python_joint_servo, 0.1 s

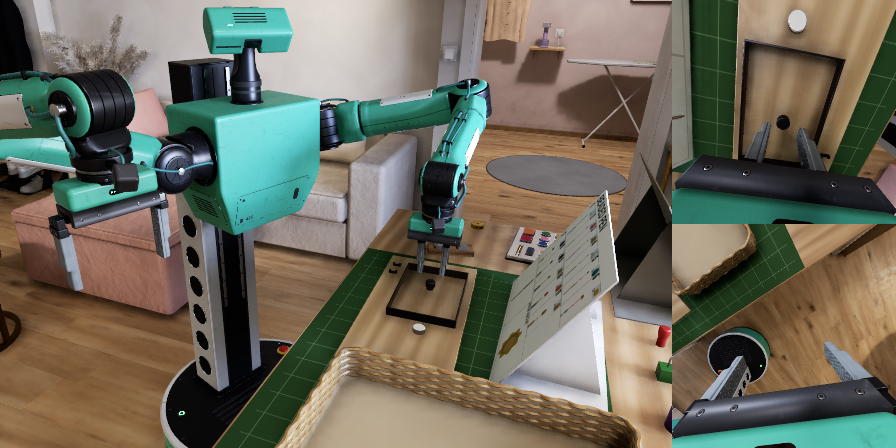R joints 1 112 13 103 115 -98 17, 445 -532 304, 0 0 -100, 0 -100 0, 110. L joints 106 31 -111 107 100 -74 4, 541 104 80, -1 0 -100, -93 -38 1, 38. Torso joints 537. Base. Camera 1054 -788 624, -61 68 -40, 74 67 1
right.servo_j([0.023, 1.962, 0.225, 1.789, 2.011, -1.711, 0.290])
right.gripper.move(0.110)
left.servo_j([1.851, 0.536, -1.940, 1.865, 1.752, -1.295, 0.072])
left.gripper.move(0.038)
torso.move(0.537)
base.move(0.000, 0.000, 0.000)

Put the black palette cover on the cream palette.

right.servo_j([0.022, 1.962, 0.225, 1.789, 2.011, -1.710, 0.290])
left.servo_j([1.840, 0.535, -1.945, 1.863, 1.741, -1.289, 0.074])
left.gripper.move(0.032)
